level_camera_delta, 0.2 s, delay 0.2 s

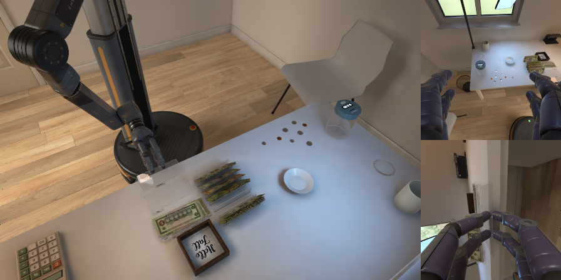R -201 833 588, 48 34 -81, -17 94 29, 0, tips 22 -9 176, 22 10 176, -22 10 177, -22 -9 177. L 320 315 1061, 32 66 -68, -91 1 -41, 151, tips 22 88 176, 22 -88 176, -22 -88 176, -22 88 176. Camera 836, 0 75 66, 100 -1 0

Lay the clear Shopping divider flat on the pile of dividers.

R500496500t500509495i500486493m500486493r500516492 L500500500
